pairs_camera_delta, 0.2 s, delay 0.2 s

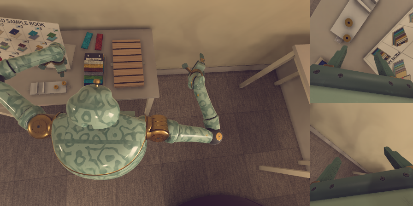R 250 -241 1026, 17 -65 74, 38 -65 -66, 110. L -580 -201 1022, -42 26 87, -47 -88 4, 70. Base. Camera 1102, 10 -26 -96

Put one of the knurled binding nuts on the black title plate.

R: position x=+2 y=+0 z=+1 rotation rx=+0.0 ry=-0.2 rz=+0.0 | L: position x=+2 y=+0 z=+0 rotation rx=+0.0 ry=-0.1 rz=+0.0 | base forward=-2 left=+18 turn_left=+0.6
